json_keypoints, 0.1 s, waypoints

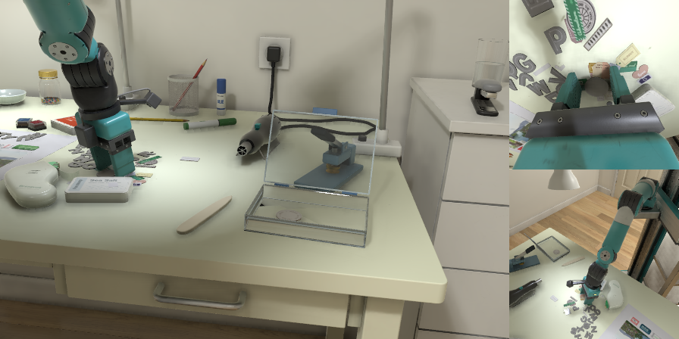R 604 371 756, 20 5 -98, 21 -98 -1, 48. Camera 281 -455 1076, 58 74 -35, 79 -61 3
{"arm": {"points": [580.3, 365.6, 873.3, 596.9, 404.7, 756.0, 611.2, 338.1, 755.6]}}

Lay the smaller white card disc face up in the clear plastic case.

{"arm": {"points": [580.0, 365.0, 871.2, 597.4, 400.2, 753.7, 610.1, 340.2, 753.6]}}
